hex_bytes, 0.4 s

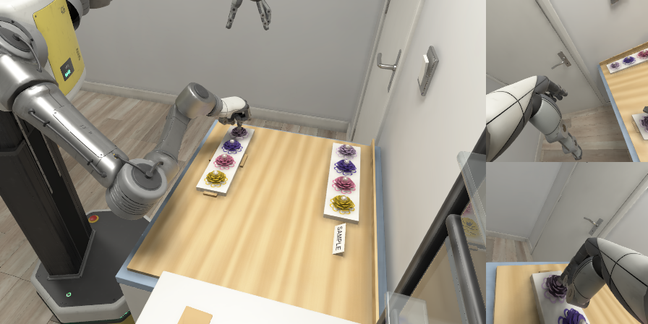R -5 630 962, 23 94 25, 81 -33 48, 0, tips 23 48 87, 19 52 134, 7 47 80, -11 43 71. L 19 367 1148, 0 100 0, -100 0 -9, 104, tips 9 10 133, 25 -112 135, 6 -113 135, -11 -113 131. Base. Camera 702, 1 64 77, 100 -1 0

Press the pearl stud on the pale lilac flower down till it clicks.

74F8DC3CAA26761820FFF8008008008008008008008008008008008007FE80C7FA800800800000800800800800800800800800800800800800800800800
